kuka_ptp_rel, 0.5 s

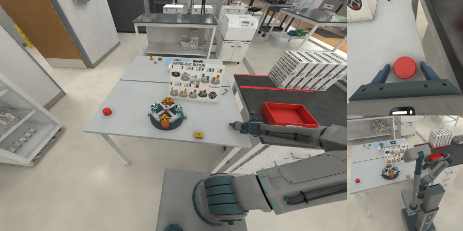R joints 81 54 54 127 -146 19 -85, 518 -241 20, 65 -3 -76, -6 -100 -1, 84. Torso joints 533. Base. Head 6 50. Camera 0 158 690, 64 7 -76, 11 -99 0

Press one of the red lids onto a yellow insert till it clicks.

GRIP(48.3)
